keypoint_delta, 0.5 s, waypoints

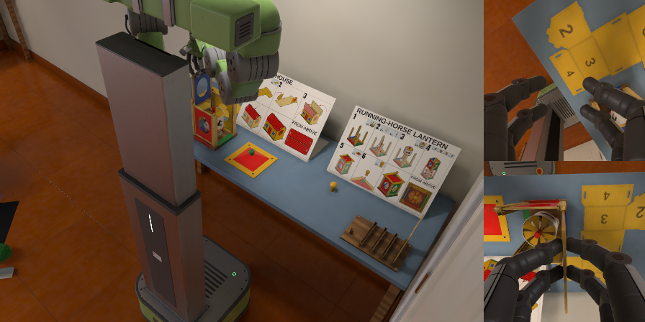R -149 845 1456, -1 100 0, -77 0 64, 0, tips 18 -7 146, 18 7 146, -18 7 146, -18 -7 146. L -346 878 1553, 0 100 0, 95 0 32, 39, tips 18 28 146, 18 -27 147, -18 -27 147, -18 27 147. Base. Camera 1160, 3 68 74, 100 -4 0

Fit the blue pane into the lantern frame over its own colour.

R501606500499500501499500501t500520489i501470481m501471482r501529483 L500500500504500502496500499t500500500i500500500m500500500r500500500
